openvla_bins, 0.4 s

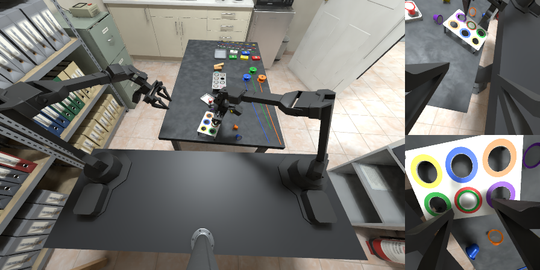R 82 -84 780, -7 52 85, 25 -82 52, 55. L -173 -156 674, 65 53 55, -3 74 -68, 66. Camera 692, 0 -54 -84

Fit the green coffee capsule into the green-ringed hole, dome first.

128 135 129 128 128 126 212 128 128 128 128 128 128 255
